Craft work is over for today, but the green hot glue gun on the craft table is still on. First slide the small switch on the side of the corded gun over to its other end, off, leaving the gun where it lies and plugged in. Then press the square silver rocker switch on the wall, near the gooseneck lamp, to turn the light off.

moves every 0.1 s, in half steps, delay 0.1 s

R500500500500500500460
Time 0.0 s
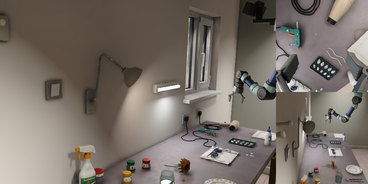C508 R705594805488599511599512505096e732563730

R484508497504496501460
R460520492512492502460
R432532488518486500460
R415538486524482499460
R403544484527480502460
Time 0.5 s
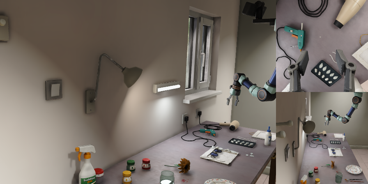C508 R691601803486596523598510518037e729566724

R402546480529480503460
R402546480529478503471
R402544483529478503500
R402544483529480503500
R400544482529480503500
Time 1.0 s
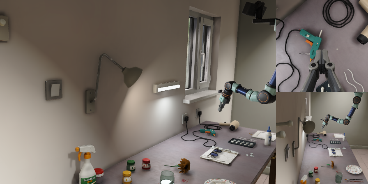C508 R668612799480589541593505535000e725568715

R415540483524482502500
R435530487519484503500
R460516492512490502500
hold
R494500501
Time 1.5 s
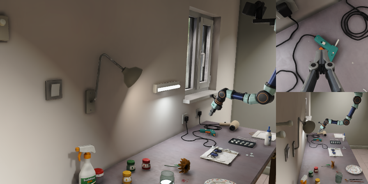C508 R653619797474582551589499546000e722567713

hold
hold
R502506501
R502520501e503518500
R500536500e501536498
R501550498e501548498
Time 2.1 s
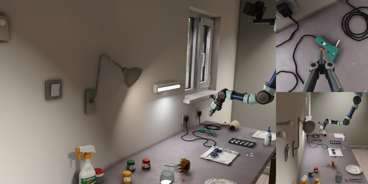C508 R653622797474582551589500546000e722571713

R500554500e501548498
R500550500e501546498
R500540500e501546498
R500522500e501536498
hold
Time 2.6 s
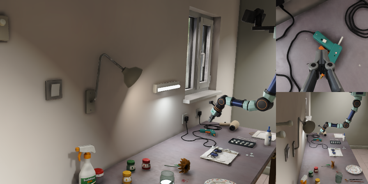C508 R653634797474582551589500546000e722583713

hold
hold
hold
hold
R491520524
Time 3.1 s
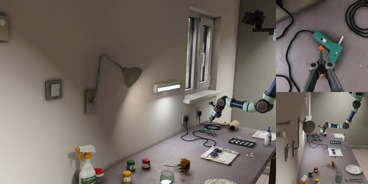C508 R653634797474582551589500546000e722583713

R484542547
R478554560
R481560554
R486550538
R492538522
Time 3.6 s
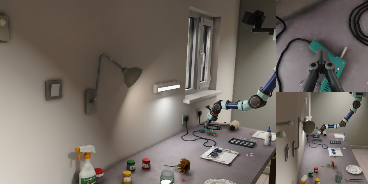C508 R648647809474582551589500546000e712575726

R498528506
R500524500
R503518497
R505518494
R501518493
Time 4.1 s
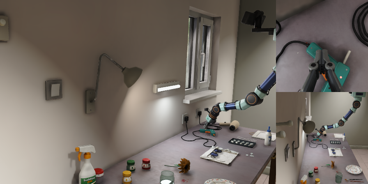C508 R648650811474582552589500546000e710573728

R495518493
R491518495
R491518495
R495514496
R498506496
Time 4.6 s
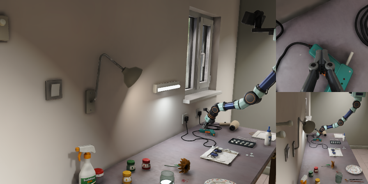C508 R645650811474582552589500546000e708571730

R501492496
R502472494
R510444482
R521430463
R528434448
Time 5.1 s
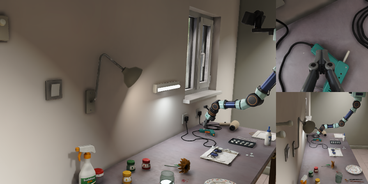C508 R648639805474582551589500546000e714577723

R525448451
R514470470
R505492488500500500500
hold
hold
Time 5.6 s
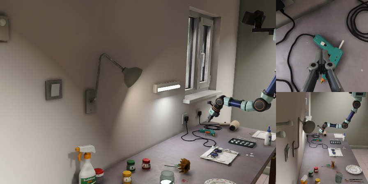C508 R650633800474582551589500546000e719581716

hold
hold
R495482478496502505500
R489464454492504509500
R484450432490506512500
R480440424487508515500
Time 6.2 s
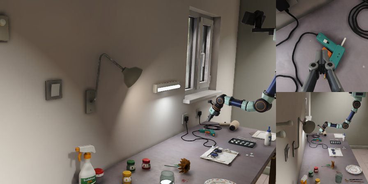C508 R649629794471583549590505544000e721583712

R478436417486510517500
R477434413486510517500
R477436415484508516500
R477434415484508516500
R477434415484508516500
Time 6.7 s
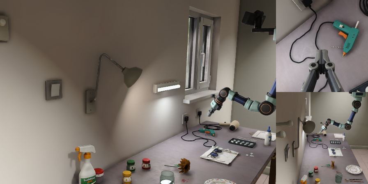C508 R643612772463583541591523535000e724585705

R477434415486510517500
R477434415486510517500
R477436415484508516500
R478434414484508516500
R477432415484508516500
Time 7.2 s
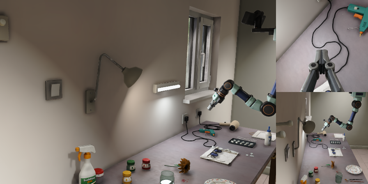C508 R637595750454582535589540524000e724585701

R477434415484508516500
R475432414485508518500
R477432413486508517500
R478436417484508516500
R481446432487508513500
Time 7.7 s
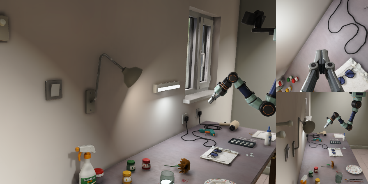C508 R632577728445578529583554512000e717584698

R486462452489506509500
R493478474
hold
hold
hold
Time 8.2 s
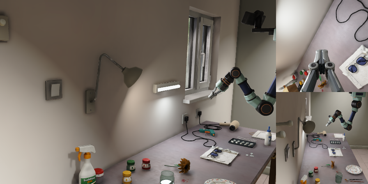C508 R630570720441576527580560505000e714583696

hold
B500503500
B500508500
R498500499 B501514500
B501519500
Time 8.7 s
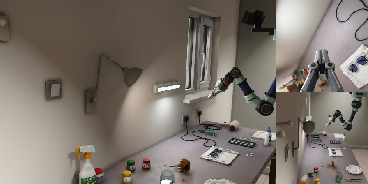C508 R628570718441577527580560505000e712583694

B501525500
B501531500
B501536500
B501540500
B502545500
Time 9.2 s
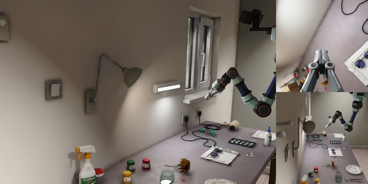C508 R617570705441576527580560505000e702583681

R498500499 B502550501
B502554501
B502558500
B502562500
B502565500
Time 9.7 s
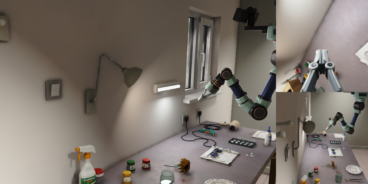C508 R599570682441576527580560505000e684583659

B502569501
B503571500
B503574500
B503576500
B503575501
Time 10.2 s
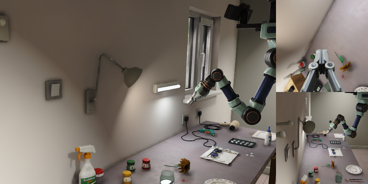C508 R574570650441577527580560506000e661583630

B503577501
B503577500
B503578500
B503578500
B502577501
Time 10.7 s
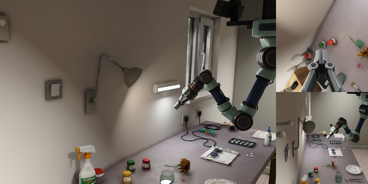C508 R548570618441576526580560506000e635583598

B502574501
B503572500
B503572500
B502569500
B502565500
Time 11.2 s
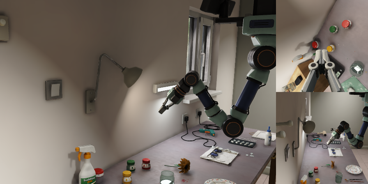C508 R527570591441576526580560506000e612583568

B502562500
B502559501
B502556501
B502551500
B502547500
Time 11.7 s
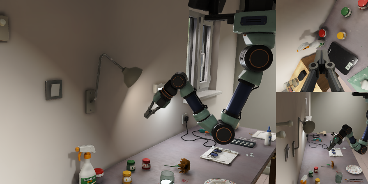C508 R508570567441576526580560506000e593583544

B502543500
B502537500
B501532500
B501526500
B501521500
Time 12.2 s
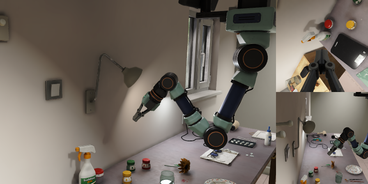C508 R497570552441577526580560506000e581583530

B501515500
B500510500
hold
hold
hold
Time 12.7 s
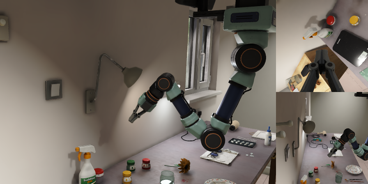C508 R494570549441577526580560506000e579583526

hold
hold
R477486496499504502500
R451472490496506505500
R425458487493508505500
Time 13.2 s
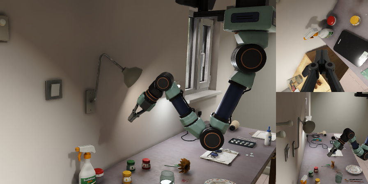C508 R489568548441576527579561503000e574581526

R417452488492510506500
R411448488491512508500
R408448486492512509500
R407450487492510509500
R407450490492510509500
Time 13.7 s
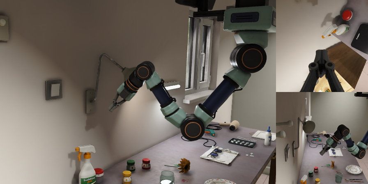C508 R466555545439574527575565491000e553569526

R407450493491510508500
R407452493491512508500
R407454496492512509500
R408456498492510509500
R405456501492510509500
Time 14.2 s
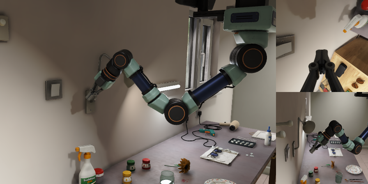C508 R442543544437573528570568479000e536552525

R405458504492510509500
R422466506494508508500
R445476506495506506500
R472488505
R490498502
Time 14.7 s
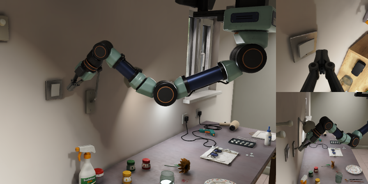C508 R425535545436571529565570470000e526535525

hold
hold
R479500500
R460498501
R449494502
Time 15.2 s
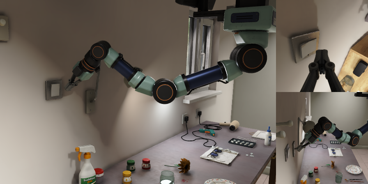C508 R420536545436571529565571471000e525532526

R451496503
R460498508
R470498514
R479500516
R480500515
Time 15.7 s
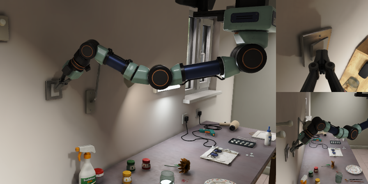C508 R411535548436571529565570471000e521518527

R481500513
R484500513
R484500513
hold
hold
